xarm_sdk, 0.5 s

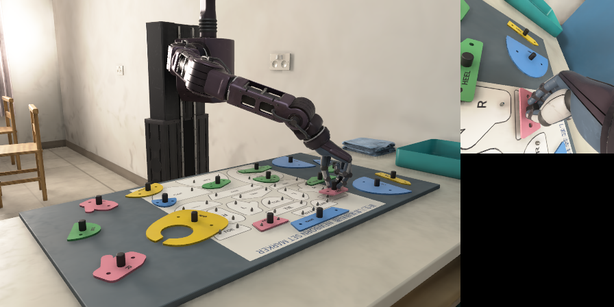R 635 -233 44, 2 0 -100, 77 63 1, 7, tips 13 27 105, 20 46 106, 5 47 106, -8 34 51, -18 34 45. Base. Camera 954 -1123 333, -57 79 -23, 81 58 0
arm.set_servo_cartesian([635.3, -232.6, 44.2, 179.2, 0.9, 129.3])
arm.set_gripper_position(77)
arm.move_thumb(12.7, 26.5, 104.9)
arm.move_index(20.1, 46.0, 105.6)
arm.move_middle(4.9, 46.9, 105.7)
arm.move_ring(-7.9, 34.4, 50.6)
arm.move_little(-18.0, 33.8, 45.3)
base.move(0.0, 0.0, 0.0)

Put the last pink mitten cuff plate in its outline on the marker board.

arm.set_servo_cartesian([634.7, -232.6, 31.3, 178.3, 1.4, 130.3])
arm.set_gripper_position(0)
arm.move_thumb(12.9, 33.0, 103.4)
arm.move_index(19.4, 43.0, 104.6)
arm.move_middle(4.7, 42.8, 103.9)
arm.move_little(-17.8, 33.9, 45.2)
base.move(0.1, 0.0, 0.0)
